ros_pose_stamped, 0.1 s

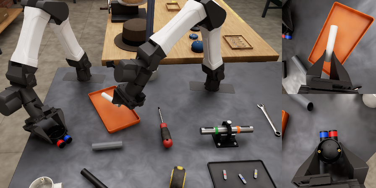R 429 -274 18, 24 44 -86, 88 -47 1, 64. L 272 -97 61, 7 -42 -91, -76 57 -32, 19. Camera 908 77 636, -76 -9 -64, -12 99 0
right_pose: {position: {x: 0.4290, y: -0.2738, z: 0.0184}, orientation: {x: -0.828, y: -0.497, z: -0.225, w: 0.130}}
right_gripper: {position: 0.0638}
left_pose: {position: {x: 0.2724, y: -0.0969, z: 0.0607}, orientation: {x: 0.413, y: -0.884, z: 0.210, w: 0.060}}
left_gripper: {position: 0.0189}

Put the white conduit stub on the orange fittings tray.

right_pose: {position: {x: 0.4292, y: -0.2737, z: 0.0184}, orientation: {x: -0.828, y: -0.497, z: -0.226, w: 0.130}}
right_gripper: {position: 0.0538}
left_pose: {position: {x: 0.2725, y: -0.0972, z: 0.0594}, orientation: {x: 0.414, y: -0.883, z: 0.211, w: 0.060}}
left_gripper: {position: 0.0089}
